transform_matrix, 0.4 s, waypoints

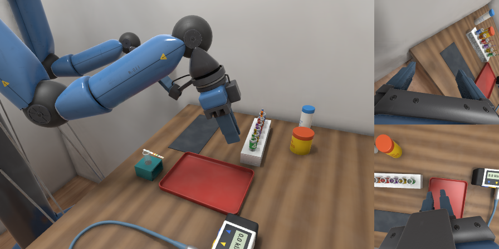R 607 -277 933, 34 -14 -93, -34 -94 2, 18. L 503 114 892, 59 -29 -75, 7 -91 41, 94. Camera 467 -700 1227, 8 85 -51, 99 -13 -7
right matrix: 0.879 -0.338 0.335 0.607 -0.309 -0.941 -0.138 -0.277 0.362 0.018 -0.932 0.933; gripper: 0.018
left matrix: 0.803 0.068 0.592 0.503 0.291 -0.912 -0.291 0.114 0.520 0.406 -0.752 0.892; gripper: 0.094

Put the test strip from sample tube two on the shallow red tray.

right matrix: 0.698 -0.522 0.490 0.682 -0.450 -0.852 -0.268 -0.182 0.558 -0.034 -0.829 0.946
left matrix: 0.803 0.067 0.592 0.503 0.291 -0.911 -0.291 0.114 0.519 0.406 -0.752 0.892
